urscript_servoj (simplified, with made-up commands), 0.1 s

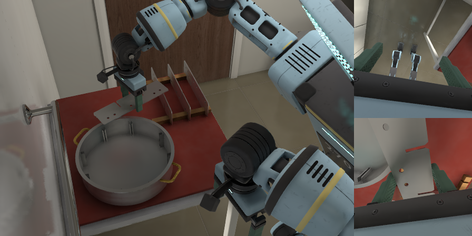R joints -4 124 6 82 -54 66 -15, 488 -566 919, 0 1 -100, 20 -98 -1, 66. L joints 147 12 -93 81 -64 96 -110, 498 14 1084, 0 0 -100, 0 -100 0, 110. Torso joints 365. Base. Camera 804 339 1805, -33 -62 -71, -88 47 0
right: servoj([-0.0616, 2.1677, 0.1055, 1.4304, -0.9426, 1.1484, -0.2628])
right: rq_move(103)
left: servoj([2.5681, 0.2044, -1.6275, 1.4114, -1.1210, 1.6830, -1.9224])
left: rq_move(0)
set_torso([0.365])
set_base([0.000, 0.000, 0.0000])

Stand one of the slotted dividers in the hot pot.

right: servoj([-0.0484, 2.1944, 0.0753, 1.4589, -0.9180, 1.1204, -0.0865])
right: rq_move(114)
left: servoj([2.5680, 0.2052, -1.6273, 1.4124, -1.1210, 1.6826, -1.9221])
set_base([0.000, 0.000, -0.0001])
